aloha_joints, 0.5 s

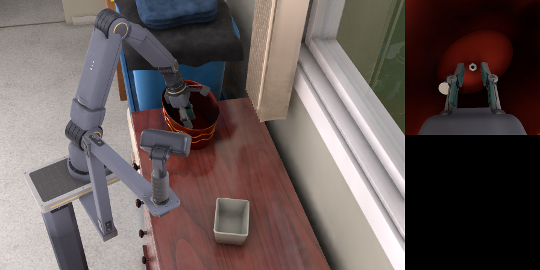R joints -14 20 -1 125 -32 28 -97, 483 29 37, 23 -21 -95, -68 -73 0, 36. Camera -183 -1033 1203, 40 59 -70, 84 -54 3
[-0.251, 0.354, -0.022, 2.183, -0.550, 0.488, -1.690, 0.37]

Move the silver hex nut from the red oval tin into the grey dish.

[-0.258, 0.387, -0.040, 2.189, -0.578, 0.447, -1.665, 0.37]
